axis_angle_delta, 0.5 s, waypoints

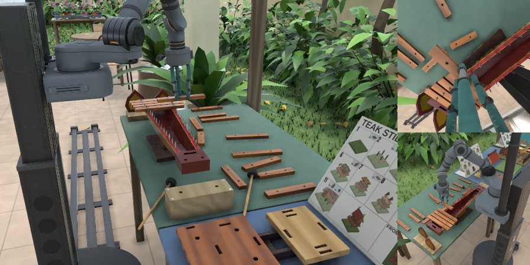R 453 200 187, 6 0 -100, -1 -100 0, 41. Base. Camera 82 -1215 614, 28 88 -38, 95 -30 0

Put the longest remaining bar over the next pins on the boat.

position: -8.2 1.5 -1.0; rotation: 0.17 0.72 0.67 0.7; gripper: 3.0
base: 0.0 0.0 0.0
